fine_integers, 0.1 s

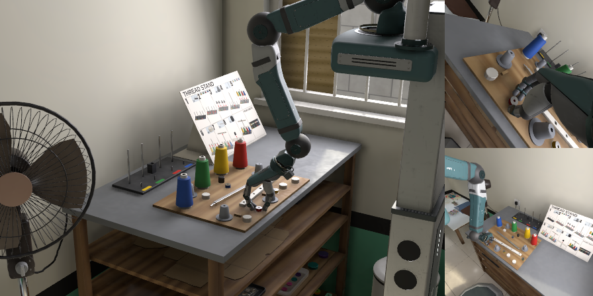R 373 73 23, 0 0 -100, 98 18 0, 21, tips 15 27 124, 24 65 125, 6 62 125. Base. Camera -328 1674 846, 43 -84 -34, -89 -46 0
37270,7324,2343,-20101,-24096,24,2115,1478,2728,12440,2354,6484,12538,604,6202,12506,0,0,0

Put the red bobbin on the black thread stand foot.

37211,7243,1491,-20070,-24151,-23,545,1490,3197,12433,2352,6019,12527,607,6026,12508,14,0,0
